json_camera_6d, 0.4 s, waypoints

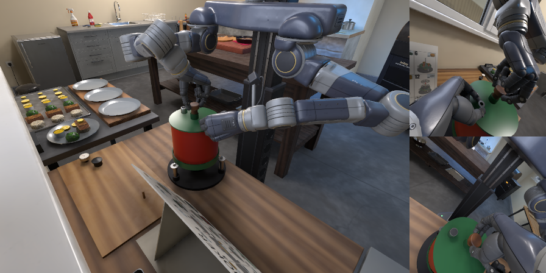R -35 -105 688, 0 83 56, 74 -38 56, 26, tips 15 27 124, 23 68 125, 6 68 126, -9 41 61, -21 40 55. L 4 -46 672, -38 -2 92, 90 -25 37, 5, tips 16 -31 124, 16 -58 126, 7 -45 63, -10 -43 56, -22 -42 51. Base. Camera 582, 0 -83 -56
{"right": {"position": [-0.035, -0.105, 0.688], "rotation": [-0.676, -0.408, 0.613, 0.736, -0.379, 0.560], "gripper": 0.026, "thumb": [0.015, 0.027, 0.124], "index": [0.023, 0.068, 0.125], "middle": [0.006, 0.068, 0.126], "ring": [-0.009, 0.041, 0.061], "little": [-0.021, 0.040, 0.055]}, "left": {"position": [0.004, -0.046, 0.672], "rotation": [-0.226, -0.968, -0.113, 0.895, -0.252, 0.368], "gripper": 0.005, "thumb": [0.016, -0.031, 0.124], "index": [0.016, -0.058, 0.126], "middle": [0.007, -0.045, 0.063], "ring": [-0.010, -0.043, 0.056], "little": [-0.022, -0.042, 0.051]}, "base": [0.000, 0.000, 0.000]}

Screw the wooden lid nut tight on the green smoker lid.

{"right": {"position": [-0.035, -0.104, 0.689], "rotation": [-0.385, -0.516, 0.765, 0.923, -0.217, 0.318], "gripper": 0.011, "thumb": [0.016, 0.040, 0.121], "index": [0.023, 0.062, 0.124], "middle": [0.006, 0.060, 0.123], "ring": [-0.010, 0.041, 0.057], "little": [-0.021, 0.041, 0.052]}, "left": {"position": [0.004, -0.045, 0.673], "rotation": [-0.227, -0.967, -0.113, 0.895, -0.253, 0.368], "gripper": 0.000, "thumb": [0.016, -0.046, 0.119], "index": [0.018, -0.043, 0.120], "middle": [0.007, -0.046, 0.063], "ring": [-0.010, -0.043, 0.056], "little": [-0.021, -0.042, 0.051]}, "base": [0.000, 0.000, 0.000]}
